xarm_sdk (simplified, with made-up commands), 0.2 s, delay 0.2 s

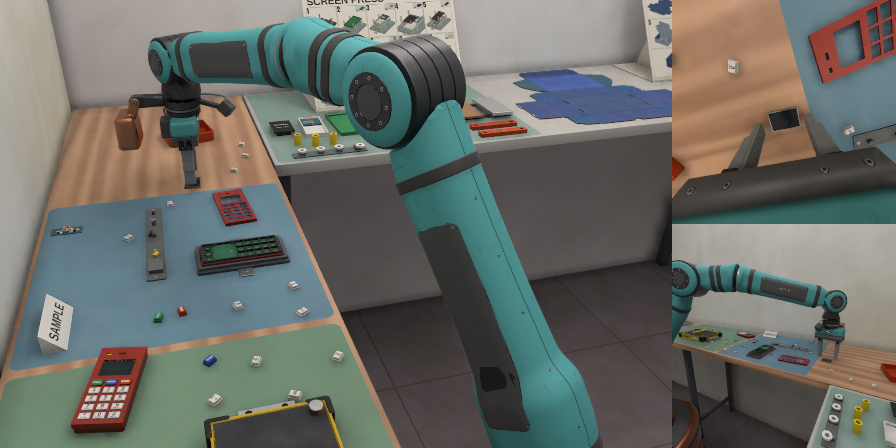R 759 -521 848, 0 0 -100, -34 94 0, 56. Camera 267 543 1372, 16 -86 -49, -98 -18 0
arm.set_servo_cartesian([758.9, -521.2, 848.0, 179.8, 0.0, -160.0])
arm.set_gripper_position(431)

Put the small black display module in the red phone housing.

arm.set_servo_cartesian([757.6, -520.7, 834.8, 179.8, 0.0, -160.0])
